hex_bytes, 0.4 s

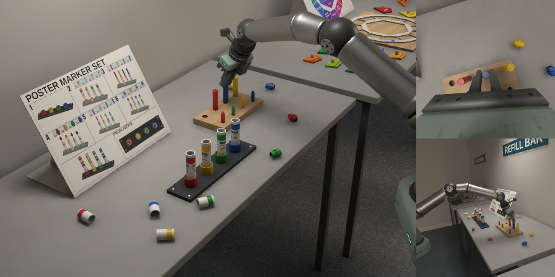R 49 834 1789, -30 90 32, 73 0 69, 17. Base. Camera 1712, -1 51 86, 100 1 0

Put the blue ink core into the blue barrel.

86D7FC719800800800FFD800800800
